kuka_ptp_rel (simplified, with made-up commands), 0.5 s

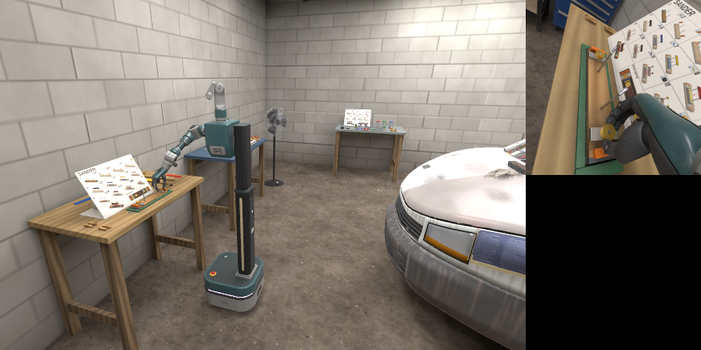R joints 80 15 -111 99 48 -38 47, 456 159 47, -1 0 -100, 51 86 0, 23, tips 14 28 124, 24 67 126, 6 64 126, -10 40 66, -21 39 59. Torso joints 788. Base. Camera -758 1650 768, 29 -90 -33, -95 -31 0

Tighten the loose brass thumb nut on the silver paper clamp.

PTP_REL {A1 -9.09, A2 -3.90, A3 8.20, A4 3.06, A5 -17.02, A6 -30.59, A7 34.41}
GRIP(4.1)
SET_thumb({thumb_x 1.9, thumb_y 10.7, thumb_z -3.3})
SET_index({index_x -1.0, index_y -8.2, index_z -2.0})
SET_middle({middle_x 0.0, middle_y -3.6, middle_z -2.5})
SET_ring({ring_x 0.0, ring_y 0.0, ring_z -2.3})
SET_little({little_x 0.7, little_y 0.0, little_z -3.0})
